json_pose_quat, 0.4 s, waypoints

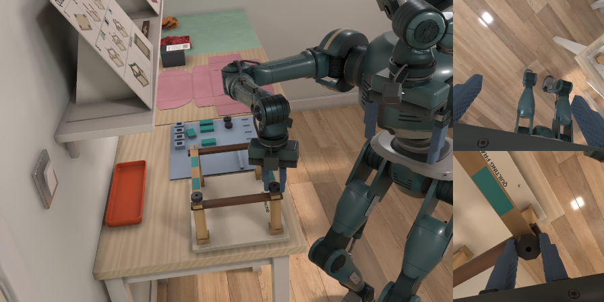R 471 -76 161, 0 0 -100, -59 81 0, 27. L 450 214 398, 0 0 -100, 0 -100 0, 110. Base. Camera 1086 547 840, -51 -66 -55, -76 65 -8
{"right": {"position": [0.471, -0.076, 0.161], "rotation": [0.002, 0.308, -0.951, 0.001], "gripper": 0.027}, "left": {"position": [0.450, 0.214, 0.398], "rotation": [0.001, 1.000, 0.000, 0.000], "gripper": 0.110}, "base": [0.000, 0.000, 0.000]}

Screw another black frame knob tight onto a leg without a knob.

{"right": {"position": [0.471, -0.077, 0.161], "rotation": [0.002, 0.055, -0.998, 0.001], "gripper": 0.000}}
